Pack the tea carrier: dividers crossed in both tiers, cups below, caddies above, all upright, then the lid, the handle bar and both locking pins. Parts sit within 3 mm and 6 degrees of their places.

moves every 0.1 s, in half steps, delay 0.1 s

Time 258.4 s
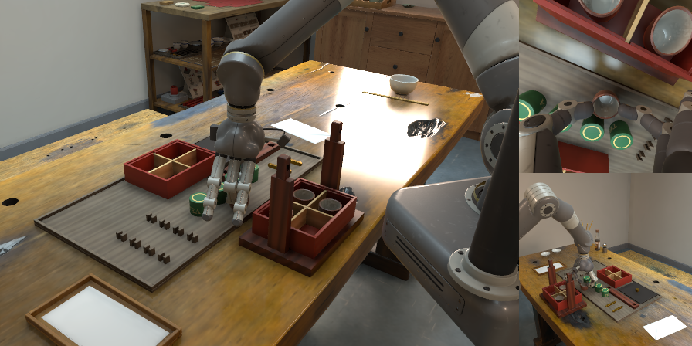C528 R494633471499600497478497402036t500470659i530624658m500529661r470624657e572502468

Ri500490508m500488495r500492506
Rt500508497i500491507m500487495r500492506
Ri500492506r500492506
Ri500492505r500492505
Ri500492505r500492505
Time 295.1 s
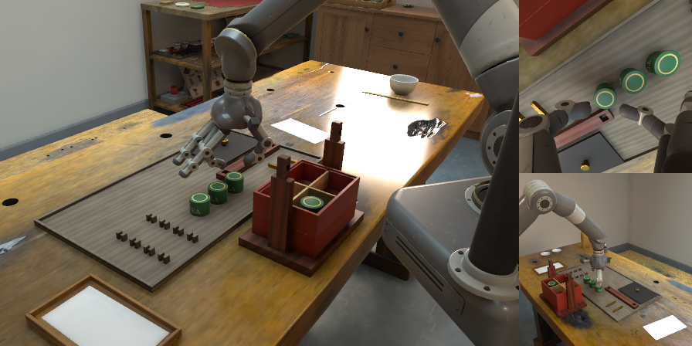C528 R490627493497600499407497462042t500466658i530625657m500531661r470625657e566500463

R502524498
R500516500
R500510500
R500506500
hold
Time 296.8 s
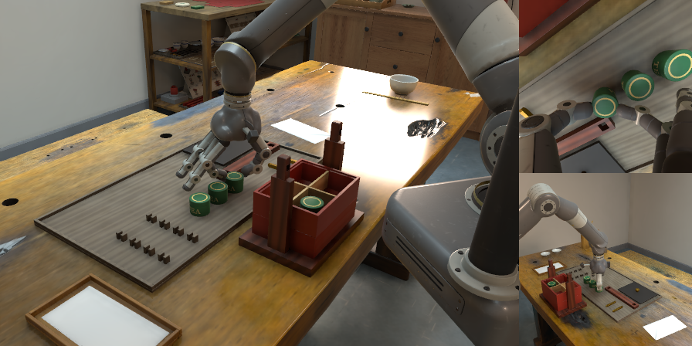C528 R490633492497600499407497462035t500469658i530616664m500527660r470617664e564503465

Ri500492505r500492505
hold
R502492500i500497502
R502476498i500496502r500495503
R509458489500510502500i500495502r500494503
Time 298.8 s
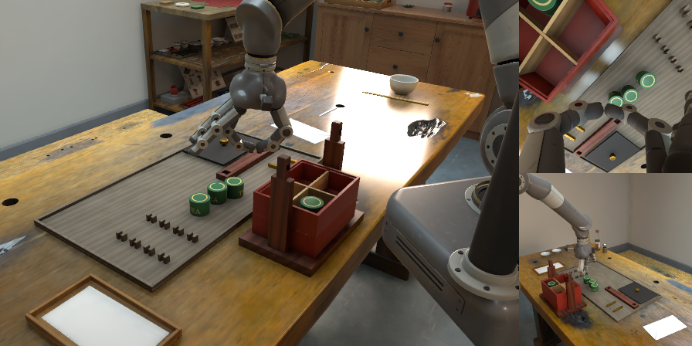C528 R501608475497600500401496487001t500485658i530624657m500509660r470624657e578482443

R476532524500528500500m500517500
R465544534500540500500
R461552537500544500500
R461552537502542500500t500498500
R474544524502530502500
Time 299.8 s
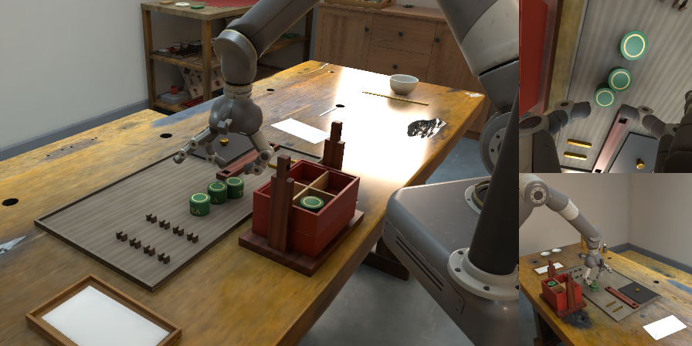C528 R491625486497600501405497531042t500466658i530625657m500531660r470624657e563494454

hold
hold
R500500502
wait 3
R502506500
R500514500
R500522498
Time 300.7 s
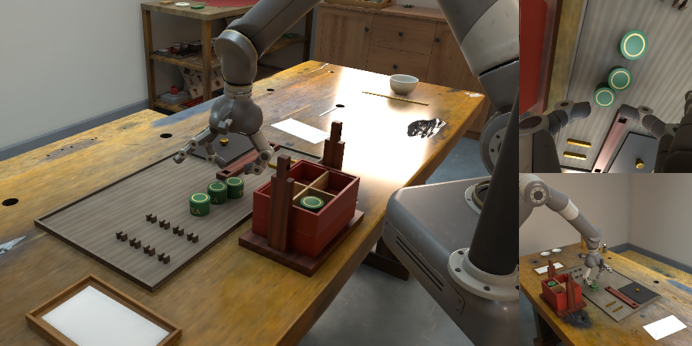C528 R491626486497600501405496530042t500466658i530625657m500531660r470624657e563495454

R500528498
R500524500
R500516500
R500510500
R502508500
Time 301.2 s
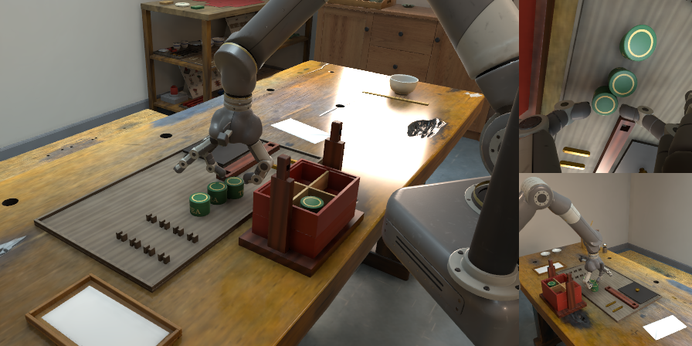C528 R491632486497600501405497530042t500466658i530625657m500531660r470624657e561497456

hold
R500500500
Rt500506500m500496500
Rt500507500m500495500
Rm500495500
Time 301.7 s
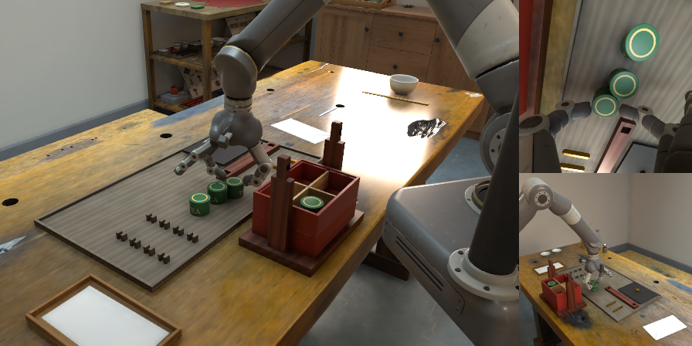C528 R491633486497600501405496530038t500468658i530625657m500530660r470624657e560497456

Rt500504500m500495500
Rt500500499i500499501m500497499r500499501
R500502500t500503498i500495504m500492497r500494505
Rt500506496i500493506m500488494r500493506
Ri500492506r500492506
Rt500507497i500492506m500487495r500492506
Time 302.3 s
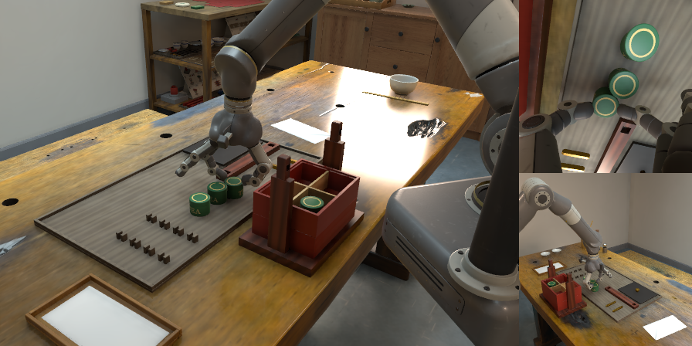C528 R491633486497600501405496530035t500470658i530618662m500528660r470618662e560498456

Ri500492506r500492506
Ri500492505r500492505
Ri500492505r500492505
Ri500492505r500492505
R502498500i500492505r500492505
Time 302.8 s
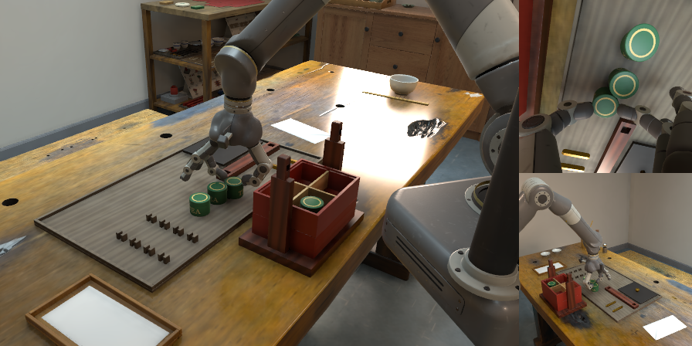C528 R491633486497600501405496530034t500470658i530608669m500528660r470607670e560498456

R502482500i500492504r500492505
R506460496i500492504r500493504
R523438488500496500500t500508497i500493504
R540426479498490500500
R547422465498482500500
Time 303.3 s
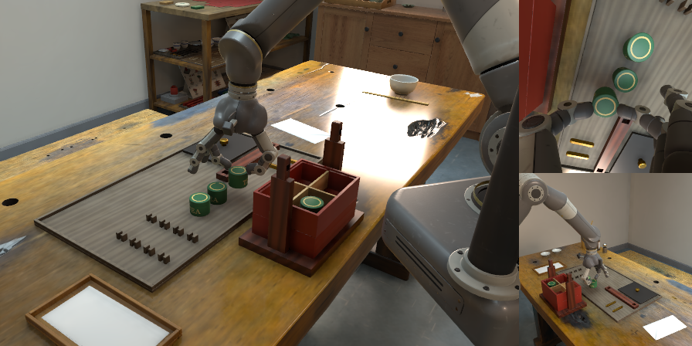C528 R494623484496600501404496528034t500470658i530597675m500528660r470598675e565492453

R542426451500472500500
R533434436500464498500
R527442428498458498500
R532454422498456498500
R542466419498458498500
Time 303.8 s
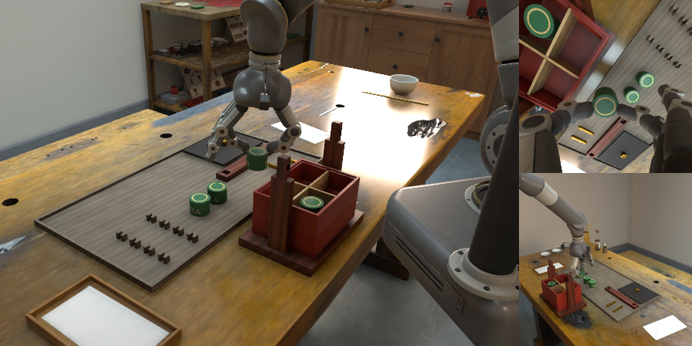C528 R504604468496600500400496497034t500470658i530595676m500527660r470597676e580479437

R550480419500460500500
R552494426498464500500
R540508445498474498500
R522516468498484498500
R509512487
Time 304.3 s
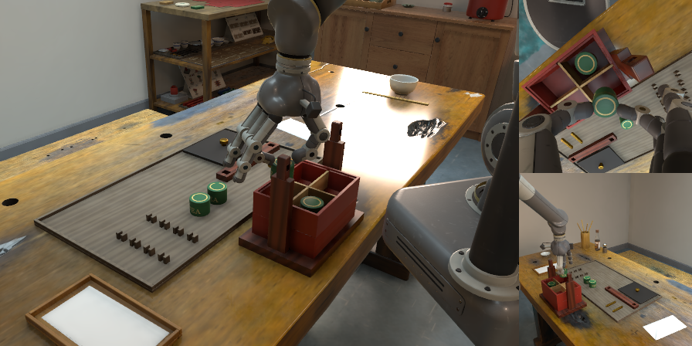C528 R516603449497600499407496465034t500470658i530595677m500527660r470597676e589472418

hold
R502498500
hold
R500500500
R500504500
R500512500
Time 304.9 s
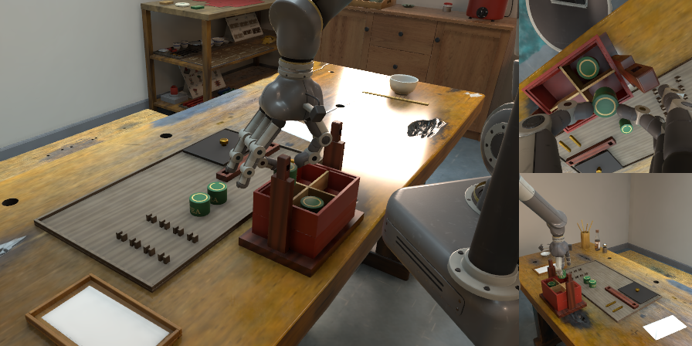C528 R517603449497600499407497464034t500470658i530595677m500527660r470597676e589472419

R500526500
R500538500
R500540500
R502534500
R500524498
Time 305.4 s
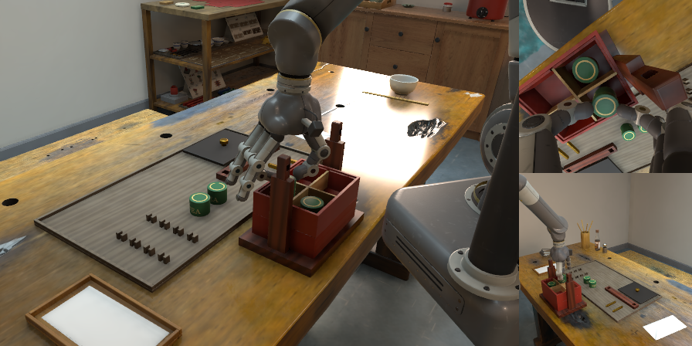C528 R517612449497600498407497464034t500470658i530595677m500527660r470597676e585474426

R500516500
R500510500
R500506500t500506497m500490496
Rt500502499m500497499
Rt500499500m500501500
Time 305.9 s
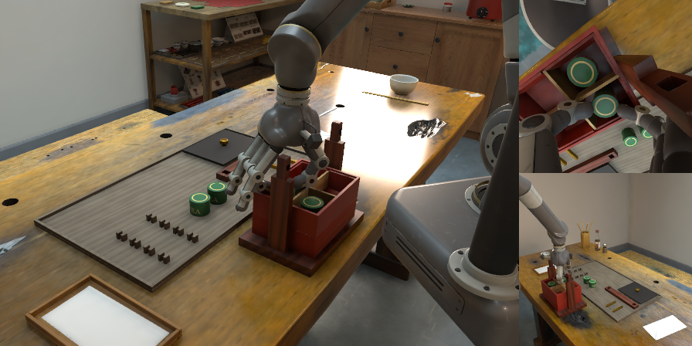C528 R517615449497600498407497464034t500470658i530595677m500527660r470597676e584475429

R502500500t500498500m500502500
Rt500496500m500504500
R500500500i500512493r500511494
Ri500517491r500516490
Ri500523486r500516490
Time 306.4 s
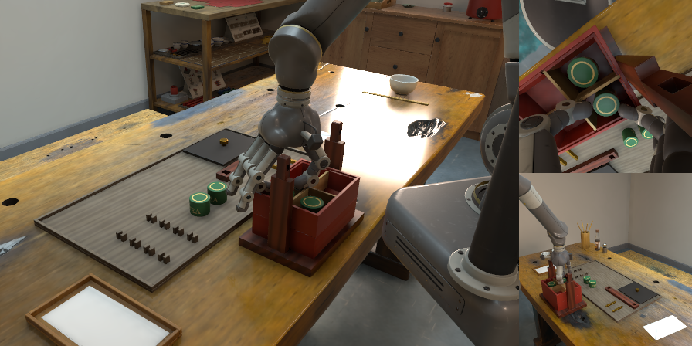C528 R517615449497600499407497464040t500467658i530597676m500531661r470599675e584475429

Ri500517488r500514490
R500494500i500510492r500513490
R500488500i500505496r500510492
R500478500i500507494
R500474500i500508493
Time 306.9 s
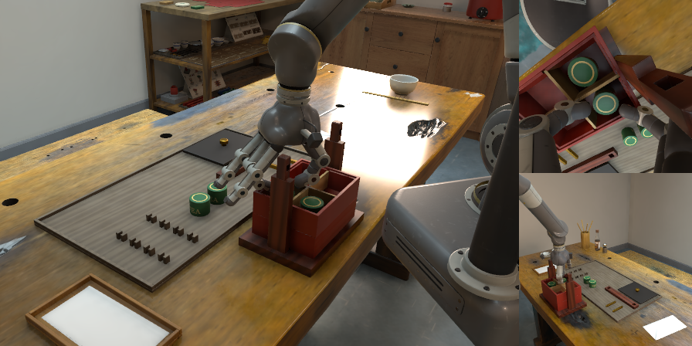C528 R517614449497600499407497464042t500466658i530618663m500531661r470622660e585474428

R500482500i500505496r500501499
hold
R500500500
hold
R500498500
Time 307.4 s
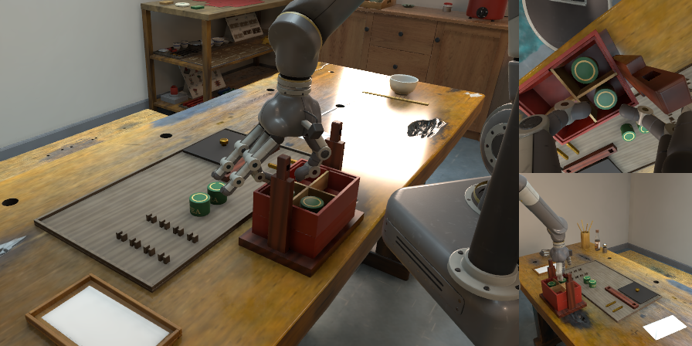C528 R517610449497600499407497464042t500466658i530624657m500531661r470624657e586473425

R496494504500504500500
R489490509500510500500
R474492522500524500500
R459498537500540500500
R446502548500552500500
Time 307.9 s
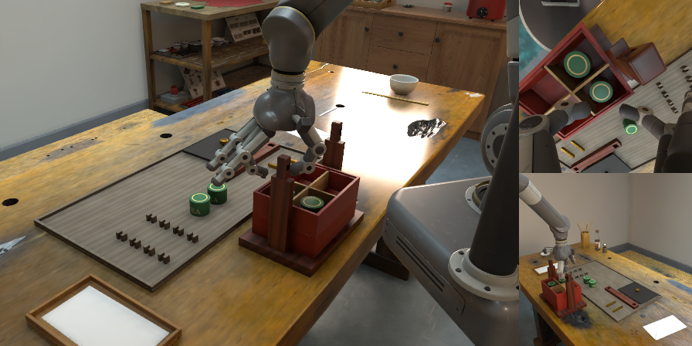C528 R513609452497600499403497478042t500466658i530624657m500531661r470624657e585474426

R442500550500556500500
R440500552502558500500
R440500552502558500500
R440500552502558502500
R440500552502558502500
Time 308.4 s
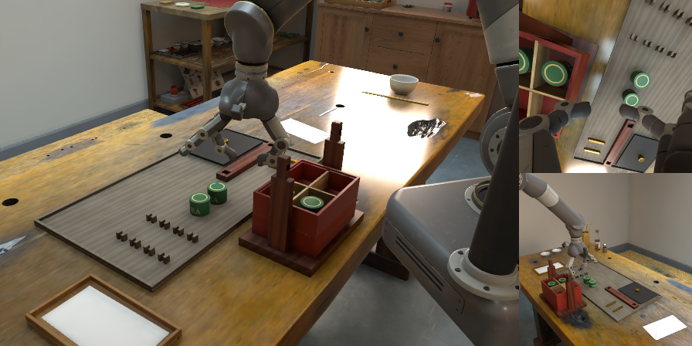C528 R496609466497600501405497533042t500466658i530624657m500532661r470624657e574480437

R442506552500556502500
R446520548500552502500
R459550535502540500500
R474574520502524500500
R487566509502512502500
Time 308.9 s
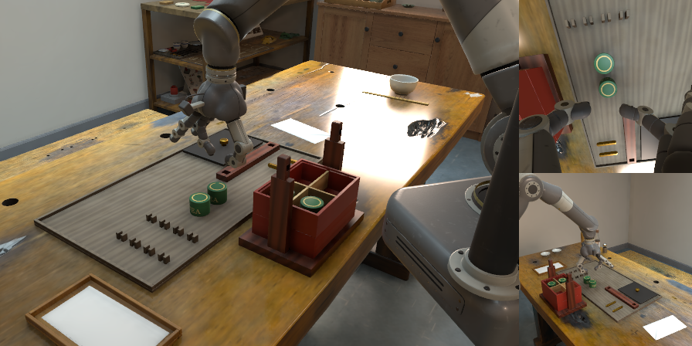C528 R482619479499600502432498573042t500466658i530625657m500532661r470624657e557493446

R498544504
R502520498
hold
hold
hold
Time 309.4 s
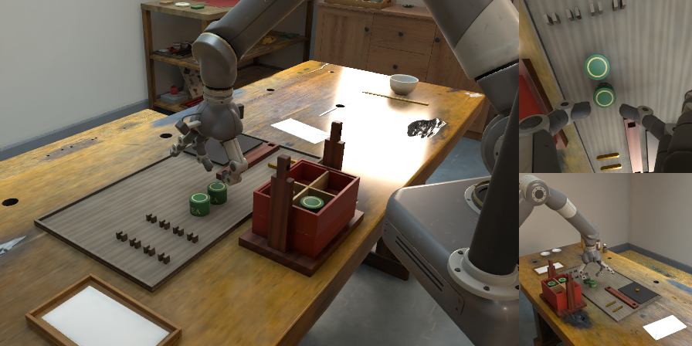C528 R481625479498600503433496574042t500466658i530625657m500532661r470624657e555495448

hold
R500506500
R500514500
R500522500
R500526500
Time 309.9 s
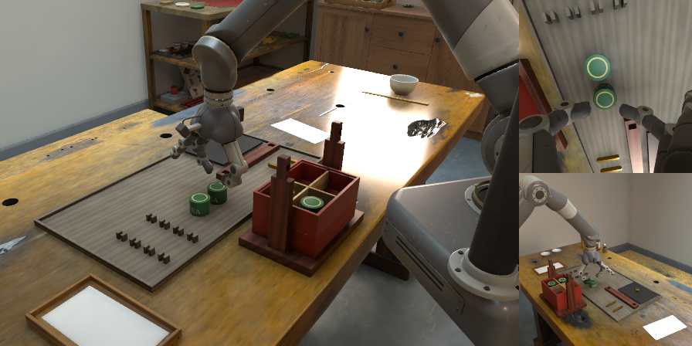C528 R481627479498600503433496574042t500466658i530625657m500532661r470624657e554496448

R500524500
R502518500
R500510500
R500506500e501506508
hold
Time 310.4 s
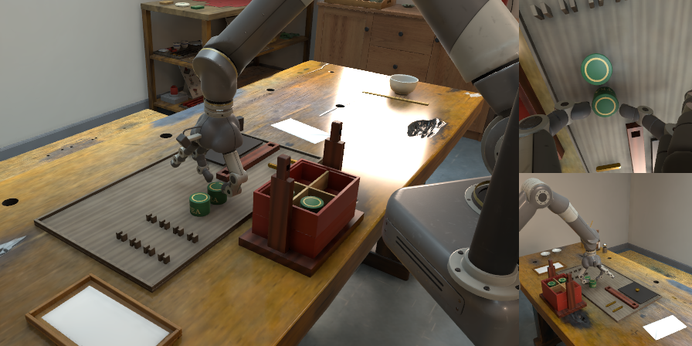C528 R481632479498600503433496574042t500466658i530625657m500532661r470624657e552498450

hold
hold
R500500500t500506500m500494500
hold
Rt500506500
Rt500504500m500494500
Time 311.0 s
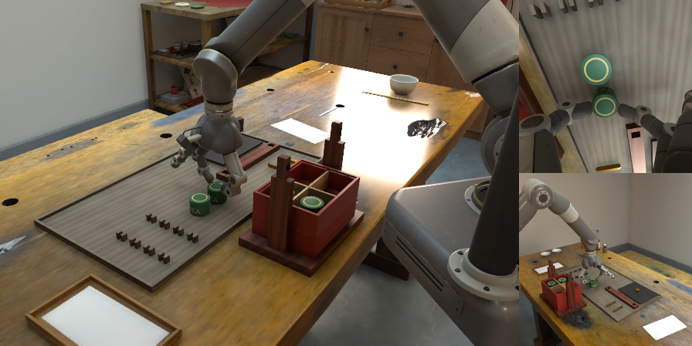C528 R481633479498600503433496574035t500469658i530625657m500528661r470624657e553499451

R500502500t500501498i500499501m500495497r500499501
Rt500504497i500495504m500490495r500494505
Rt500506496i500493506m500487493r500493506
Ri500493506r500492506
Rt500508497i500492506r500492506
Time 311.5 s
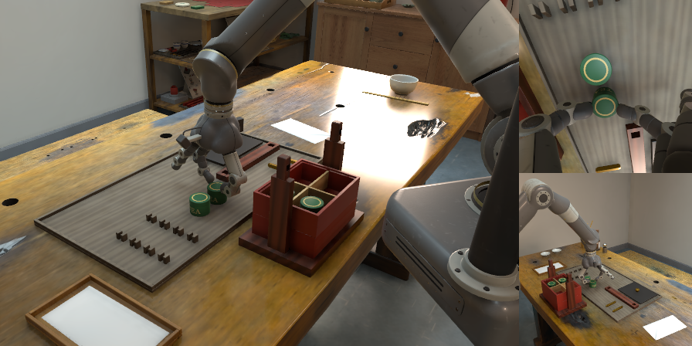C528 R481633479498600503433496574035t500469658i530620661m500527660r470619662e553499451

Ri500492506m500487495r500492506
Ri500492506r500492505
Ri500492505r500492505
Ri500492505r500492505
R502492500i500495503r500492505
